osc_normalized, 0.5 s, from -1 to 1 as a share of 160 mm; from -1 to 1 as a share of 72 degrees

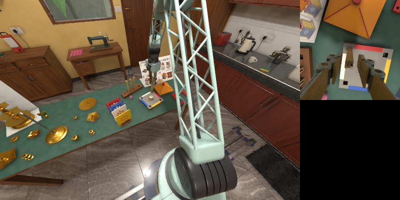R 780 -188 931, 1 0 -100, -98 -22 -1, 40. Camera 51 177 1585, 60 -28 -75, -42 -91 0

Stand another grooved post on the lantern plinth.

[0.018, 0.020, 0.451, 0.000, 0.000, 0.000, 0.50]
